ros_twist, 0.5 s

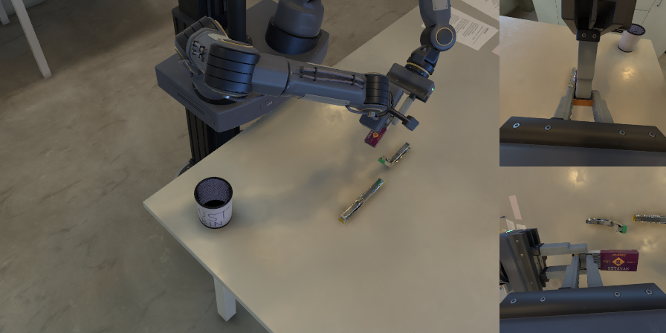R 471 28 959, -6 59 -80, 8 -80 -60, 11. L 470 41 946, 7 -80 -59, -100 -9 0, 29. Base. Camera 864 -846 1923, -43 43 -79, 71 70 0

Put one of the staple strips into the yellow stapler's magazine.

right_twist: {linear: {x: 0.000, y: 0.004, z: -0.002}, angular: {x: -0.34, y: -0.04, z: 0.00}}
right_gripper: {position: 0.011}
left_twist: {linear: {x: 0.000, y: 0.000, z: 0.000}, angular: {x: 0.00, y: 0.00, z: 0.00}}
left_gripper: {position: 0.022}
cmd_vel: {linear: {x: 0.000, y: 0.000}, angular: {z: 0.000}}
